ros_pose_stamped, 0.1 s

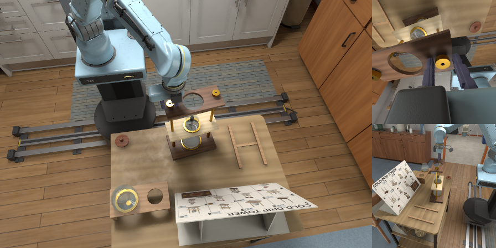R 533 313 1067, -1 0 -100, 8 -100 0, 33. Base. Camera 1002 275 1742, -49 8 -87, 15 99 0
pose: {position: {x: 0.5334, y: 0.3135, z: 1.0666}, orientation: {x: 0.999, y: 0.038, z: -0.003, w: 0.001}}
gripper: {position: 0.0333}
base: {forward: 0.0000, left: 0.0000, turn_left: 0.000}

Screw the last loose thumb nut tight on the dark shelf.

pose: {position: {x: 0.5267, y: 0.3115, z: 1.0676}, orientation: {x: 0.960, y: 0.279, z: -0.003, w: 0.002}}
base: {forward: 0.0000, left: 0.0001, turn_left: 0.000}
